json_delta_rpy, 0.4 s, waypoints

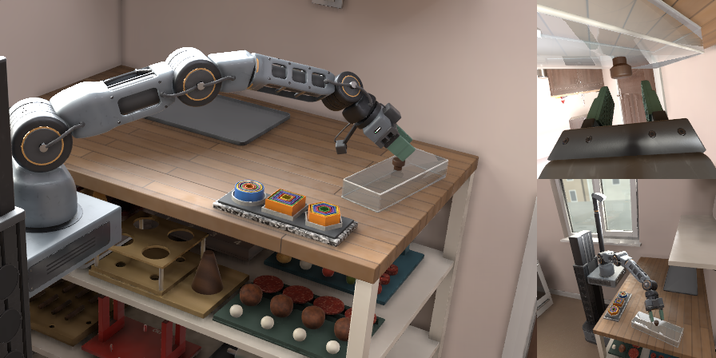R 630 -521 98, 37 -69 -62, 88 47 0, 44. Base. Camera -1087 -1094 827, 80 42 -42, 49 -87 7

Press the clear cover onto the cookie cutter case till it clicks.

{"arm": {"position": {"x": -1.8, "y": -0.5, "z": -27.0}, "rotation": {"roll": 0.0, "pitch": 0.0, "yaw": -0.1}, "grip": 0.04}, "base": {"forward": -0.2, "left": 0.0, "turn_left": 0.0}}
